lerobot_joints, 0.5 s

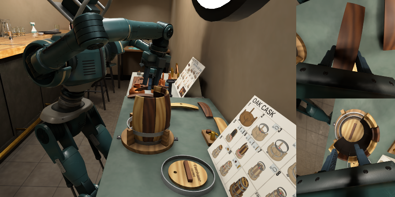R joints 117 14 -101 87 -55 94 -74, 406 -20 285, -18 -4 -98, 58 80 -14, 46. L joints 54 103 -64 133 101 -74 26, 266 356 128, -3 -21 -98, 4 98 -21, 50. Torso joints 380. Base. Camera 705 -790 531, -35 87 -36, 92 38 4
{"right_j1.pos": 117.1, "right_j2.pos": 14.4, "right_j3.pos": -100.7, "right_j4.pos": 87.1, "right_j5.pos": -54.6, "right_j6.pos": 94.1, "right_j7.pos": -73.8, "right_grip.pos": 42, "left_j1.pos": 54.1, "left_j2.pos": 103.5, "left_j3.pos": -63.9, "left_j4.pos": 132.7, "left_j5.pos": 101.5, "left_j6.pos": -73.7, "left_j7.pos": 25.9, "left_grip.pos": 45, "t1.pos": 379.6, "forward.pos": 0.0, "left.pos": 0.0, "turn_left.pos": 0.0}

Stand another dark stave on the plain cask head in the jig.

{"right_j1.pos": 114.8, "right_j2.pos": 11.1, "right_j3.pos": -101.5, "right_j4.pos": 74.3, "right_j5.pos": -42.5, "right_j6.pos": 87.4, "right_j7.pos": -47.5, "right_grip.pos": 42, "left_j1.pos": 60.9, "left_j2.pos": 91.6, "left_j3.pos": -55.6, "left_j4.pos": 129.1, "left_j5.pos": 104.2, "left_j6.pos": -72.1, "left_j7.pos": 0.5, "left_grip.pos": 36, "t1.pos": 379.8, "forward.pos": -0.1, "left.pos": -0.1, "turn_left.pos": 0.0}
